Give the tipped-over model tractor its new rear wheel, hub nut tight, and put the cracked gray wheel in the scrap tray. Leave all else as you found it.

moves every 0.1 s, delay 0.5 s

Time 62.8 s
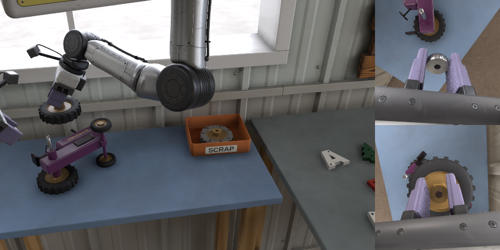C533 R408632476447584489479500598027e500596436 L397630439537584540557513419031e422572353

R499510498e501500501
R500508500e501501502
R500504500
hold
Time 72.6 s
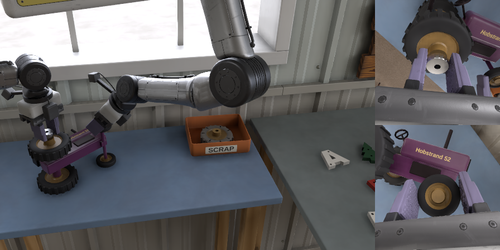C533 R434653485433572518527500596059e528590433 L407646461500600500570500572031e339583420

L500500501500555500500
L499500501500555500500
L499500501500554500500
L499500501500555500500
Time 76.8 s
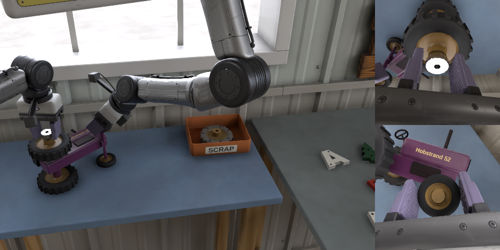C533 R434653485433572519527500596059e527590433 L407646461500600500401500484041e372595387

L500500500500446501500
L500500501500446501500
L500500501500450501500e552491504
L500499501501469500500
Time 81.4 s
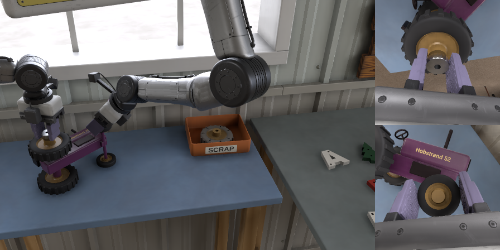C533 R434653485433572518527500596059e528590433 L408646461500600500591500458031e332574442

L499500501500532500500
hold
hold
hold
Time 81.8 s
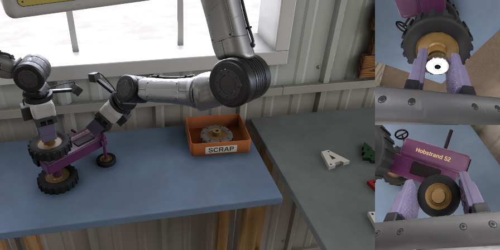C533 R434653485433572518527500596059e528590433 L407646461500600500531500405031e333566459

L500500500500501500500
hold
hold
L500500500500477500500
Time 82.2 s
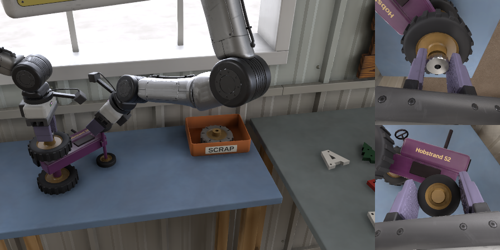C533 R434653485433572518527500596059e528590433 L407646461500600500504500400037e335562465

L500500501500454500500
L499500499500446500500e492521457
L499500500500446501500
L499500499500446501500
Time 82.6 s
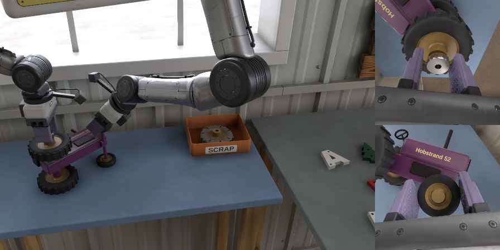C533 R434653485433572518527500596059e528590433 L407646461500600500503500400041e335562465

L500500501501446500500
L500500500501446500500
L500500500500446500500
L500500500500446500500
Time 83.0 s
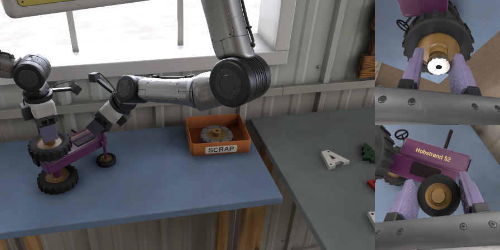C533 R434653485433572518527500596059e528590433 L407646461500600499563499422041e332568454

L499500500500447500500
L500500500500447500500
L500500501501446501500
L500501500501446501500
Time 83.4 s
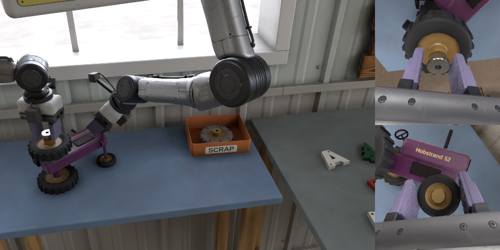C533 R434653485433572518527500596059e528590433 L407646461500600500600500493041e333576438

L500501500500446500500
L499500500500446500500
L500500501500446500500
L500500500500446500500
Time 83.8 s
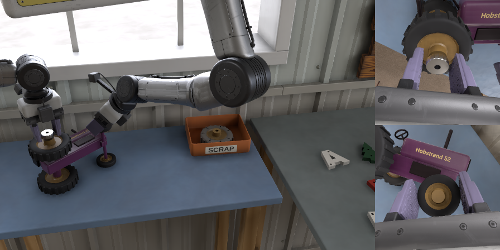C533 R434653485433572519527500596059e527590433 L407646461500600500574500567041e336581424

L500500501500446500500
L500500500500446500500
L500500500500446501500
L500500500500446501500
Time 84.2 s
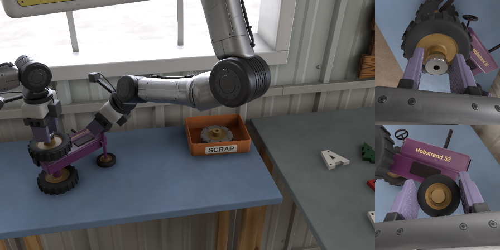C533 R434653485433572519527500596059e527590433 L407646461500600500491500600041e345588409

L500500501501446500500
L500500500501447500500
L500499500500447500500
L500499500500446500500
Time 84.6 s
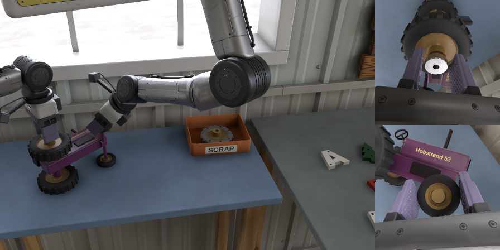C533 R434653485433572519527500596059e527590433 L407646461500600500421500561041e356592398

L499500501500446501500
L499500501500447501500
L500500501500447500500
L500500500500446500500
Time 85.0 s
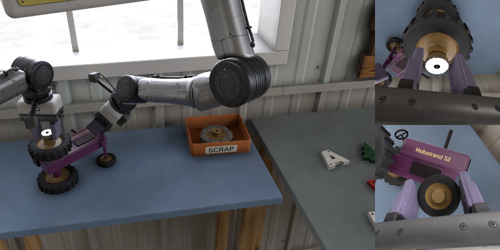C533 R434653485433572519527500596059e527590433 L407646461501600500401501484041e372595387

L500500500500446501500
L500500500500446501500e556493500
L500500501500450500500
L500500501500469500500
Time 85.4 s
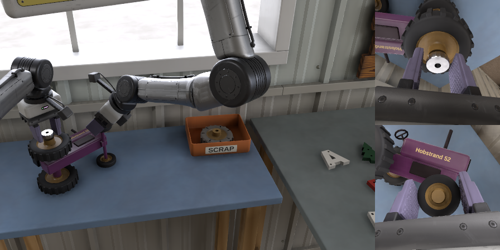C533 R434653485433572519527500596059e527590433 L407646461500600500435500424041e388596382

hold
L499499500501499501500
L500499501501500501460
L500500501
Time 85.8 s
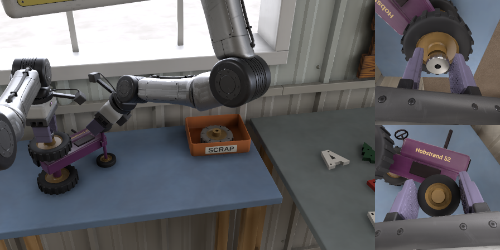C533 R434653485433572519527500596059e527590433 L407646461500600499512499401041e413594380

L500500501500501500500
hold
hold
L499500501
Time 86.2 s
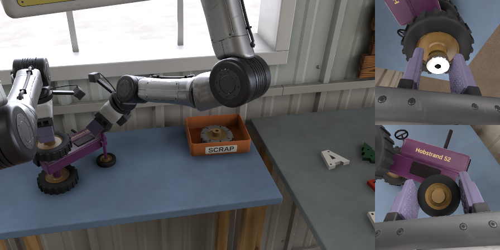C533 R434653485433572519527500596059e527590433 L407646461500600500530500405041e422592381

hold
hold
L499500501500523500500
L499500501500545500500e449509495
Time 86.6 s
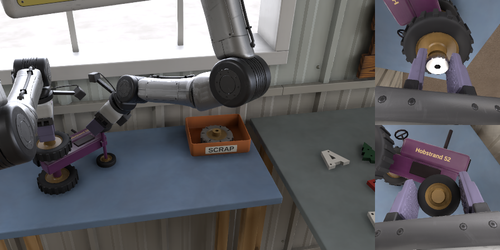C533 R434653485433572519527500596059e527590433 L407646461500600500529500404031e422592381

L499500501500554500500
L499500501500555500500
L500500501500555500500
L499500501500555500500
L499500500500555500500e445499514
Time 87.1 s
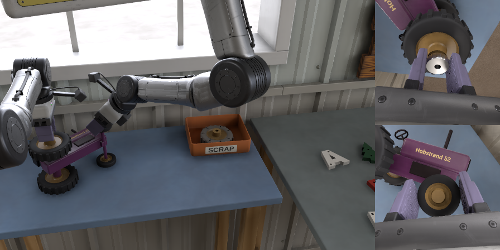C533 R434653485433572518527500596059e527590433 L407646461500600500497500400031e411594380

L499500500500554500500
L499500500500555500500
L499500500500555500500
L499500500500555500500
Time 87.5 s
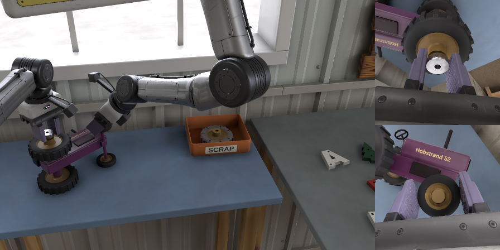C533 R434653485434572518527500596059e527590433 L407646461500600500432500427031e393596381

L499500500500555500500
L499500500500555500500
L499500500500555500500
L499500500500555500500
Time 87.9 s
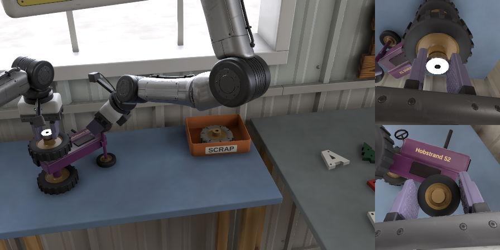C533 R434653485434572518527500596059e527590433 L408646461500600500400500499031e372595388

L498500501500555500500
L498500501500555500500
L498500501501555501500
L499500501501555501500
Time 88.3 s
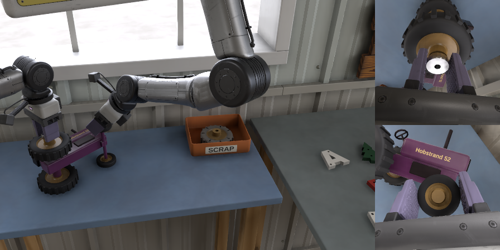C533 R434653485434572518527500596059e527590433 L408646461500600500439500579031e353591401

L498500501500554500500
L498500501500555500500
L499500501500555500500
L499500501501555500500
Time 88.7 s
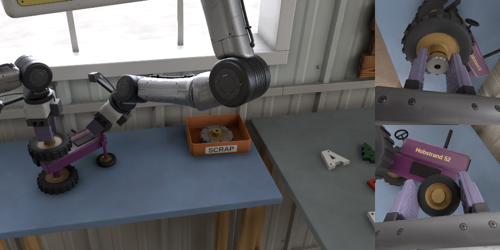C533 R434653485434572518527500596059e527590433 L408646461500600500516500599031e343587412

L499500501501555500500
L499500501500555500500
L499500501500555500500
L499500501500555500500
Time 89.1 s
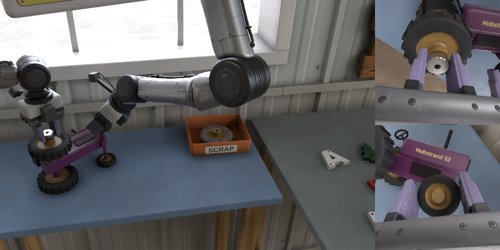C533 R434653485433572518527500596059e527590433 L408646461500600500577500564031e338583421

L499500501501554500500
L499500501501555500500
L499500501500555501500
L499500501500555501500
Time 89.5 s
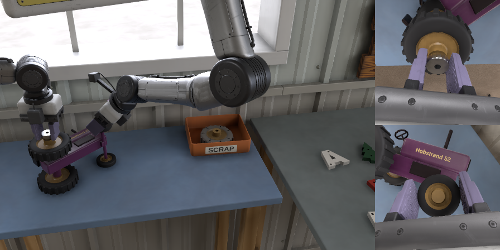C533 R434653485433572518527500596059e527590433 L408646461500600500599500487031e334577435

L499500501500551500510
L499500501500532500500
L499500501500512500500
hold
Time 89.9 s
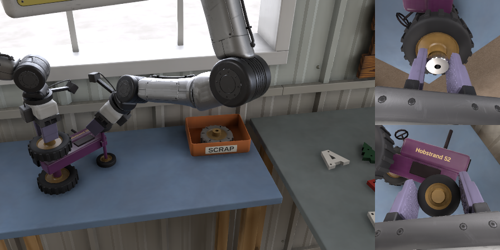C533 R434653485433572518527500596059e528590433 L408647461500600500550500414031e333568454

hold
hold
L500500500500478500500
L500500500500455500500
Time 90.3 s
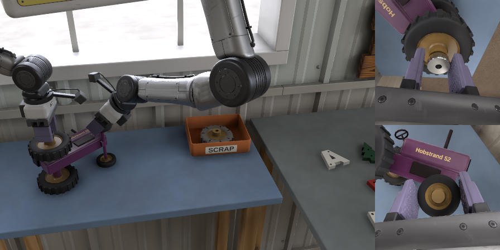C533 R434653485433572518527500596059e528590433 L407647461500600500504500400041e335563465

L499500499500446501500
L499500501500446501500e496521459
L499500500500446500500
L499500499501446500500
L500500500501446500500
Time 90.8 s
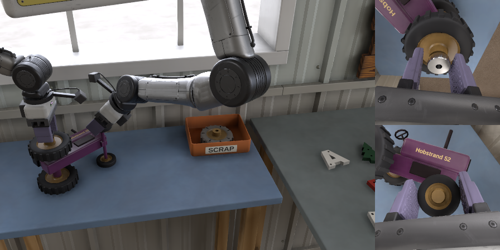C533 R434653485433572518527500596059e528590433 L407646461500600500526499403041e333566458

L500501500500446500500
L500500501500446500500
L499500501500446501500
L500500500500447500500
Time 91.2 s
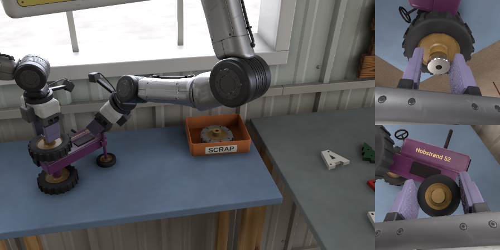C533 R434653485433572518527500596059e528590433 L407646461500600499583499444041e332572445

L500500500501447500500
L500500500501446501500
L500500500500446500500
L500500500500446500500
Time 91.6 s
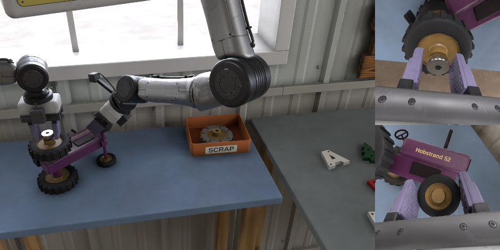C533 R434653485433572518527500596059e527590433 L407646461500600500597500523041e334579431

L499500501500446500500
L500500500500446500500
L500500500500446500500
L500500500500447500500
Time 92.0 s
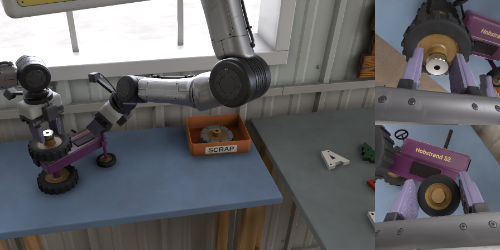C533 R434653485433572519527500596059e527590433 L407646461500600500541500591041e341586415

L499500501500447501500
L500500501500446501500
L500500500500446500500
L500500500501446500500
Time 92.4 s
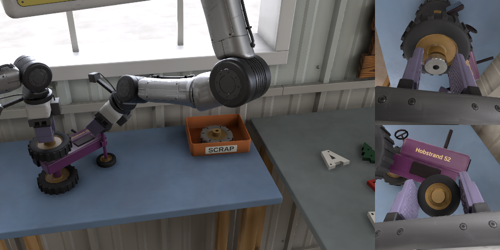C533 R434653485433572519527500596059e527590433 L407646461500600500461500592041e350590403

L500500500500446501500
L500500500500446501500
L500500501500446500500
L500500500500446500500
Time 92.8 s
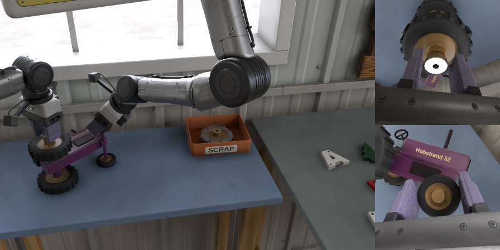C533 R434653485433572519527500596059e527590433 L407646461500600500410500544041e360593395

L499500500500446501500
L499500500500447501500e552497491
L500500501501447500500
L500500501501446501500
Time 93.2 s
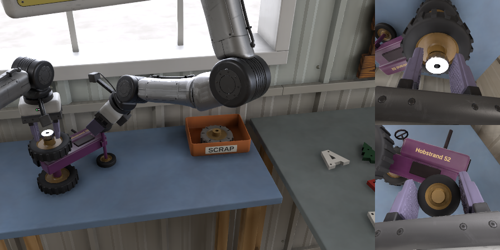C533 R434653485433572519527500596059e527590433 L407647461500600500411500455041e383596383

L500499501500450501500e553492504
L500499501500469500500
hold
L499500500500499501500
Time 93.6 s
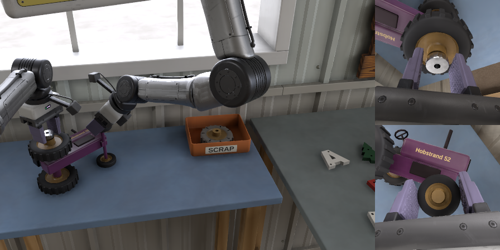C533 R434653485433572519527500596059e527590433 L407647461500600500471500404041e406595380

L500500501500500501460
L500500501
hold
hold
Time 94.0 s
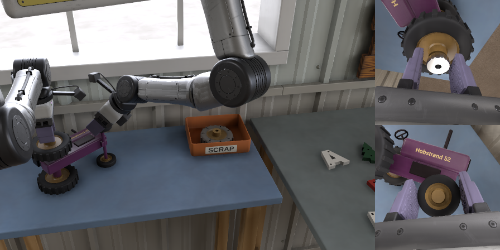C533 R434653485433572519527500596059e527590433 L407647461501600500529500404041e421592381

hold
hold
hold
hold
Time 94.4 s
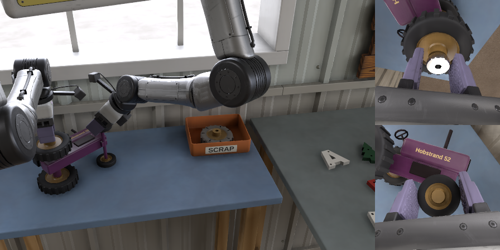C533 R434653485433572519527500596059e527590433 L407647461500600500530500405032e421592381

L500500501500524500500
L500500501500547500500
L499500501500555499500e439509498
L500500501500555499500
L500500501501556500500
L500500501501555500500
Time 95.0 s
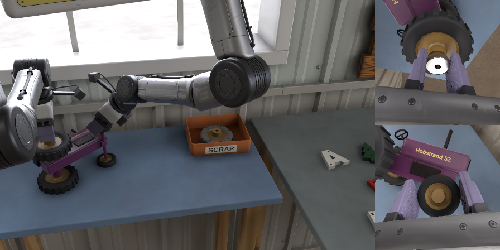C533 R434653485433572519527500596059e527590433 L407647461500600499526500403030e417593380

L499500501500556500500e445499515
L499500501500556500500
L499500500500556500500
L499500500500556500500
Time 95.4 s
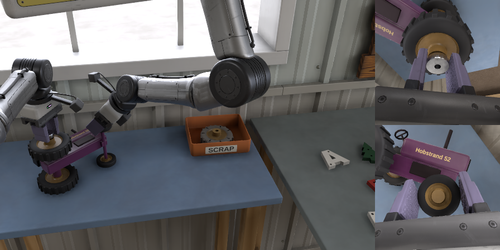C533 R434653485434572518527500596059e527590433 L407647461500600500447500415030e393596381

L499500500500556500500
L499500500500555500500
L499500500500555500500
L498500500500556500500
